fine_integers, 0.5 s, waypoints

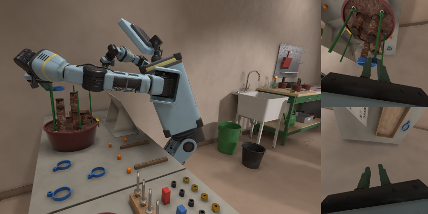R 559 -369 1206, 52 -37 -77, 58 81 0, 24. L 656 238 1133, 7 -70 -71, 100 9 1, 17. Base. Camera 56 1169 1301, 0 -97 -25, -100 -1 4
55920,-36945,120633,7520,23467,-2666,2376,65557,23768,113314,16730,18208,-6867,1665,0,0,0

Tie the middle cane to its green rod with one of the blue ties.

55921,-36979,120625,7525,23467,-2659,2376,65228,23812,100784,16742,18239,-6891,0,8,-11,1
